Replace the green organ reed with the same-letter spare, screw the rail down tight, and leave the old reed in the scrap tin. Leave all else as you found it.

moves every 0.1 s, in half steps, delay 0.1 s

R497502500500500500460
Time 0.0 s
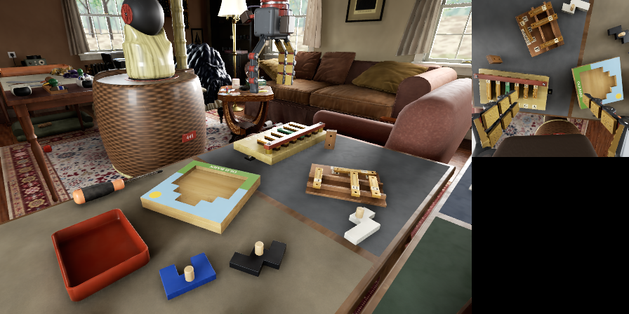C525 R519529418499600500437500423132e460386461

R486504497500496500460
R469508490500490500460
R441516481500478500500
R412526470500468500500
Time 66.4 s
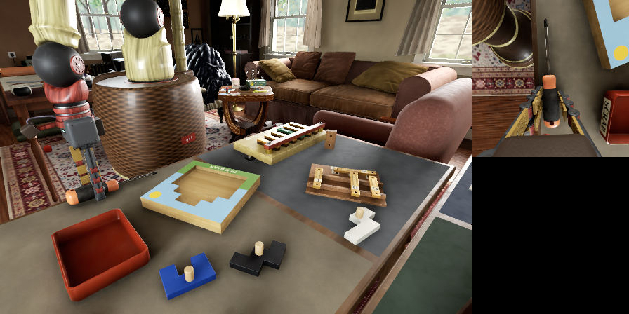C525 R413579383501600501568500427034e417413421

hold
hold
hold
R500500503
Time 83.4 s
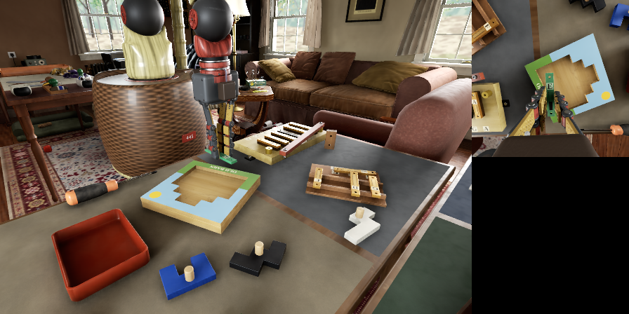C525 R484560391501600502424502435017e455402436

R412500402
R412500402
R412500402
R413500401
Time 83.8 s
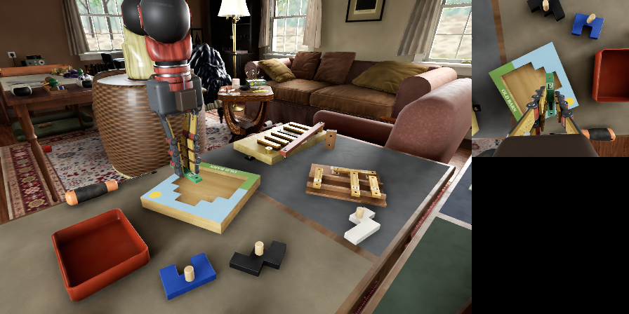C525 R467560370501600502425502434017e446405425

R413500403
R414500405
R417498408
R424500415
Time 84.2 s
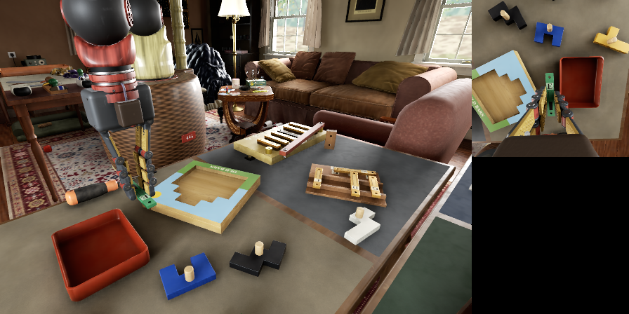C525 R449560350501600502425502434017e436410415

R442500434
R462500456
R482498481
R494500497
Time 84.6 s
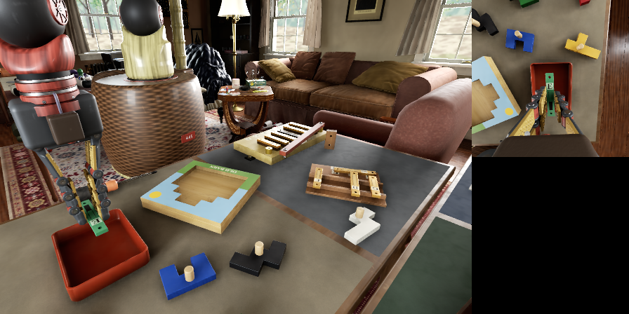C525 R436559335501600501425502434017e430415408

hold
hold
hold
hold
R503500503
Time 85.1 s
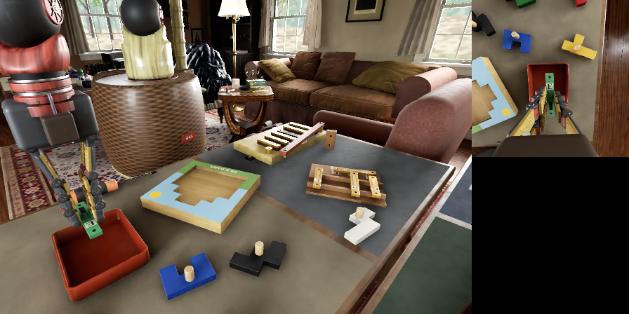C525 R436559334500600501425501434017e430415407

hold
hold
hold
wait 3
R500512506
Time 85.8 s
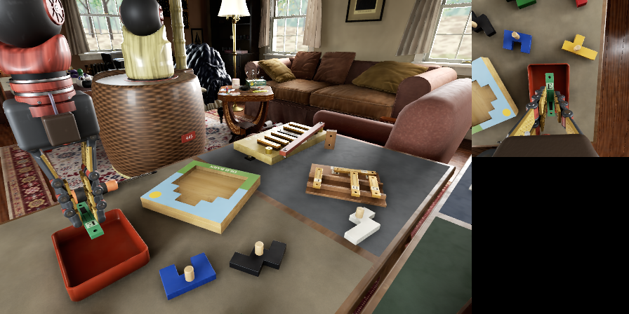C525 R436559335500600501425501434017e430415407

R501526510
R502546514
R504556513
R504560510
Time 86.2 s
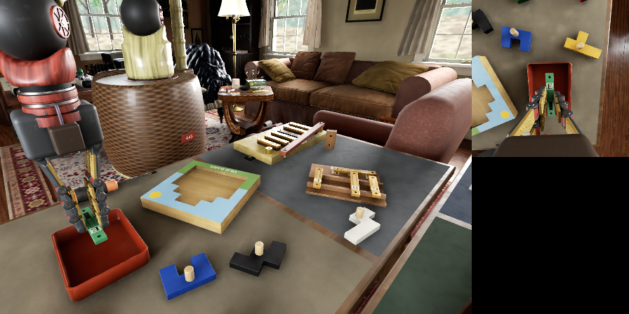C525 R436564336500600501425501434017e430418406

R503552506
R500540506
R498526504
R500512503
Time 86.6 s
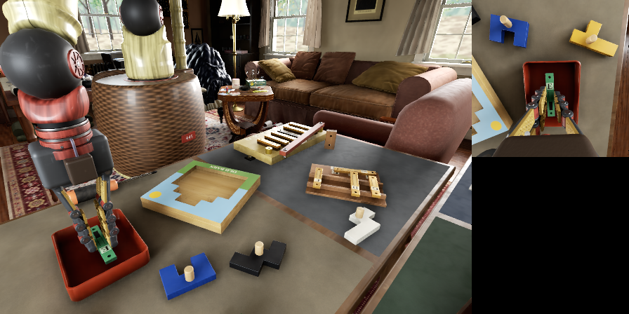C525 R437576337500600501425501434017e431424401

hold
hold
hold
hold
hold
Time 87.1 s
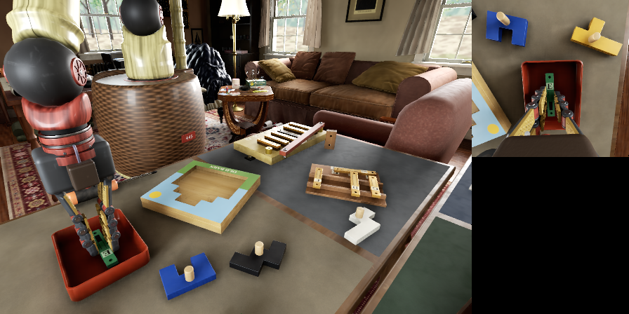C525 R437577337500600501425501434017e431425401

R499502501
R499506501
R500510503
R500510503
R500508503
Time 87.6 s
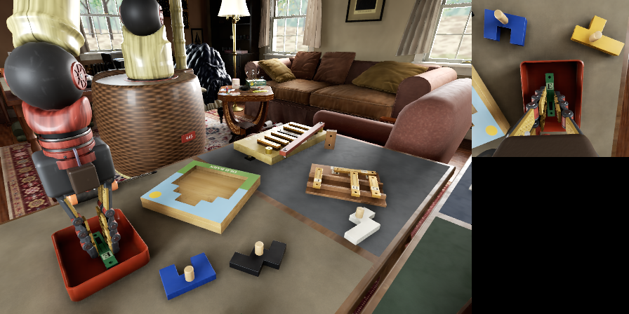C525 R437579337500600501425501434017e431426400

R500508503
R500500503
hold
hold
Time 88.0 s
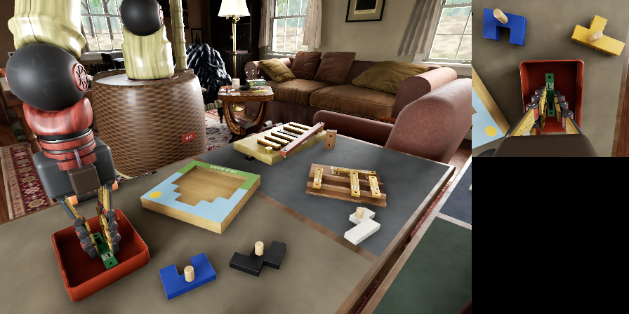C525 R437579337500600501425501434017e431427400

hold
R500500503
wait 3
R500498503500500500510
R500498503500500500507
hold
hold
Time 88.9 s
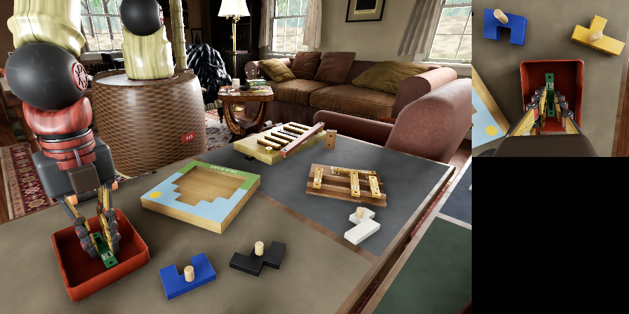C525 R437578337500600501425501434017e431426400

hold
hold
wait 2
R500486503
R500468503
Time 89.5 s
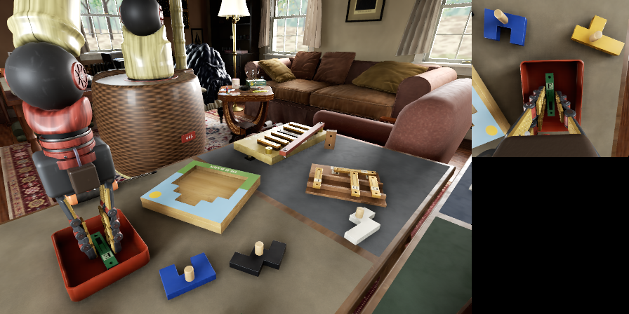C525 R437578337500600501425501434024e431426400

R504442504
R512430510
R535434517500496500500
R561452531501492501500
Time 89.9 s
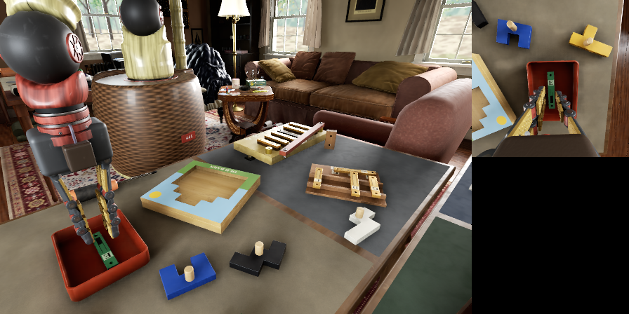C525 R438568337500600500425500434024e431419405

R590474544501488501500
R610490554500486500500
R618500560500486500500
R620500558501486499500
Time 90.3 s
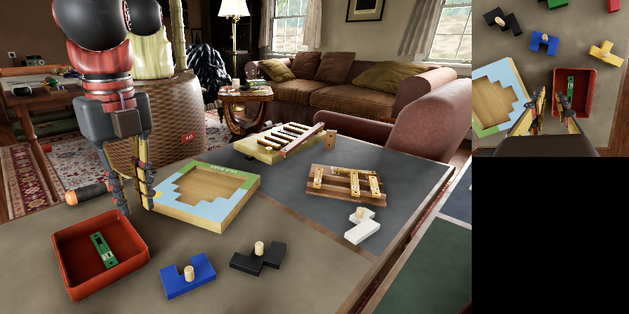C525 R455561345499600501430500429024e440413412

R620498558500486497500
R620498558500484497500
R620498558500484497500
R620500558501486499500
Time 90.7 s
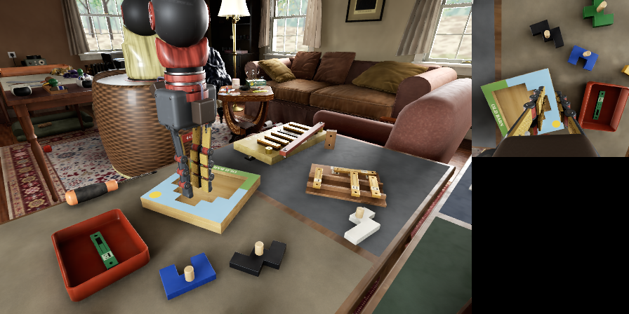C525 R479561357499600500438500422024e453411419

R620500558501486499500
R622500558500484497500
R621498557500484497500
R620498558500486497500
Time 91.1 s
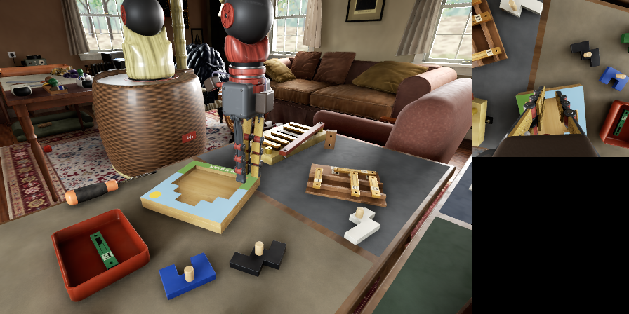C525 R504560369499600500446499416024e466411425

R620498558501486499500
R620500558501484499500
R620500558500484497500
R618500557500486497500
